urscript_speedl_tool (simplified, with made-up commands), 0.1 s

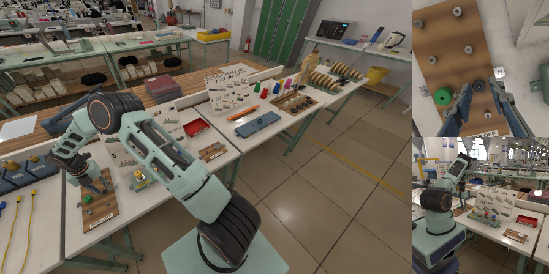R -500 681 314, 0 100 0, 83 0 55, 34. Base. Camera 726, 0 71 70, 100 0 0

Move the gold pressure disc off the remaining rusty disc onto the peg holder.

speedl(in_tool([-0.021, 0.120, -0.137, 0.00, 0.00, 0.00]), a=5)
rq_move(192)
set_base([0.000, 0.000, 0.00])
